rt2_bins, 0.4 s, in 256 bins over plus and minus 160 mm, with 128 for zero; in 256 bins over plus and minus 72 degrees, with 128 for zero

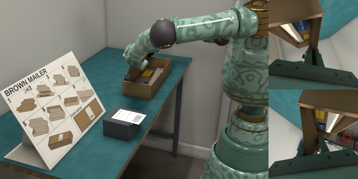R 534 -273 150, 32 81 -50, -86 3 -50, 35. L 552 10 158, 24 -83 -50, 87 -5 50, 9. Base. Camera 125 1339 688, 28 -86 -43, -95 -31 1

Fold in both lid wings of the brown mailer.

0 122 79 133 123 130 127 159 128 128 128 128 128 128 254 128 128 128
